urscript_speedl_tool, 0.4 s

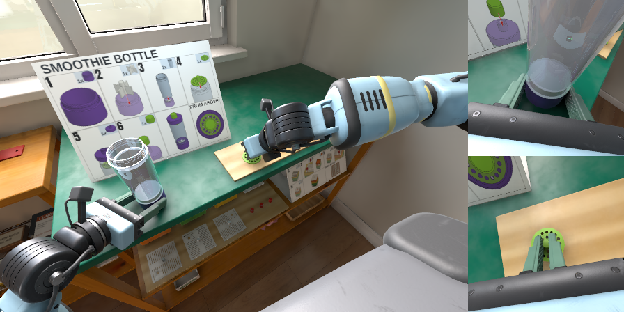R 54 384 397, -27 82 51, 89 1 46, 11. L -206 399 251, 40 40 83, 90 0 -44, 61. Camera 1255, 0 71 70, 100 0 0

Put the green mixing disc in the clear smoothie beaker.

speedl(in_tool([0.083, -0.071, -0.131, 0.13, 0.00, -0.18]), a=5) # right
rq_move(255) # right
speedl(in_tool([0.000, 0.000, 0.000, 0.00, 0.00, 0.00]), a=5) # left
rq_move(137) # left
